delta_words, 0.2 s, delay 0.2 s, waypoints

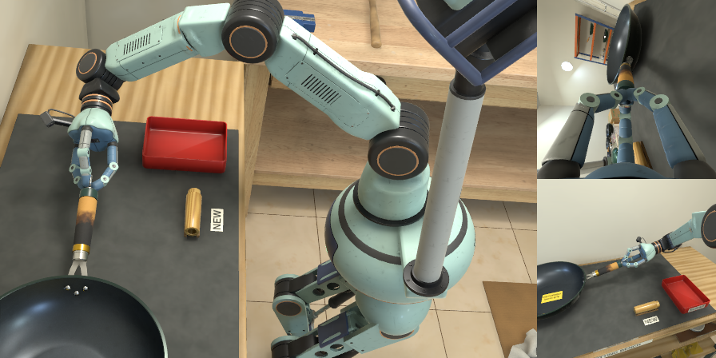R -213 965 885, 5 27 -96, 19 94 27, 0, tips 0 -5 144, 5 3 146, -12 5 148. Base. Camera 1102, 9 72 69, 99 -13 0

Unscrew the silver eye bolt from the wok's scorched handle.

R right 1 up 2 near 2 tipnear 3 ccw 14 tipleft 51 open 21t500516489i474485479m530486478 B500500500
